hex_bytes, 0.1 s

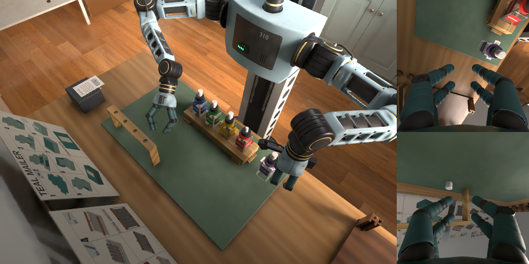R -140 758 536, -19 66 -73, 97 -1 -26, 32, tips 18 -24 131, 19 24 131, -19 24 131, -19 -24 131. L 236 633 288, 1 100 0, 42 0 91, 30, tips 19 24 131, 19 -23 131, -19 -23 131, -19 23 131. Base. Camera 1659, 0 83 56, 100 -1 0

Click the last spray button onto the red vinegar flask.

81B7B28687FA7CD800B6C800800800800800800800800800800800800800800800800800800B93800800800800800800800800800800800800800800800
